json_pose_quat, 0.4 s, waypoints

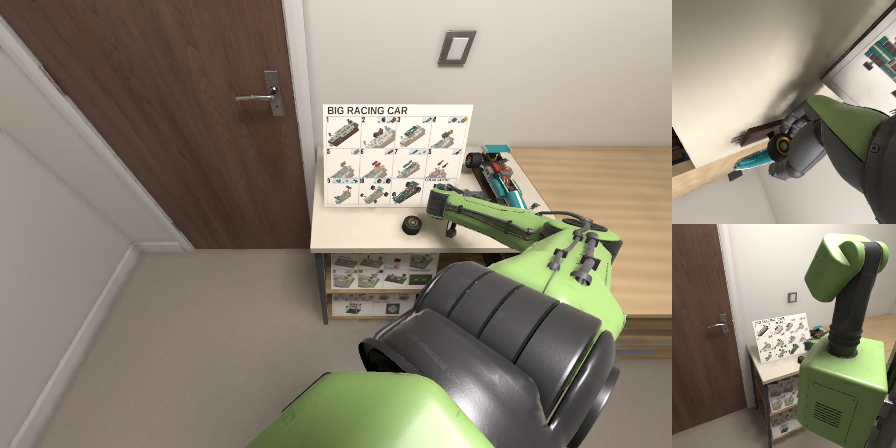R 213 -729 54, -66 -75 1, 58 -52 -63, 53, tips 15 12 124, 24 80 125, 6 80 125, -10 40 63. Base. Head -38 52. Camera 109 -47 607, 49 -38 -79, -61 -79 0
{"arm": {"position": [0.213, -0.729, 0.054], "rotation": [0.059, 0.505, 0.488, -0.709], "gripper": 0.053, "thumb": [0.015, 0.012, 0.124], "index": [0.024, 0.080, 0.125], "middle": [0.006, 0.080, 0.125], "ring": [-0.010, 0.040, 0.063]}, "base": [0.000, 0.000, 0.000], "head": [-0.662, 0.909]}

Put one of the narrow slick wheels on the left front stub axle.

{"arm": {"position": [0.214, -0.726, 0.054], "rotation": [0.059, 0.506, 0.488, -0.709], "thumb": [0.015, 0.013, 0.124], "middle": [0.007, 0.080, 0.125], "ring": [-0.010, 0.040, 0.065]}, "base": [0.000, 0.000, -0.001], "head": [-0.656, 0.909]}
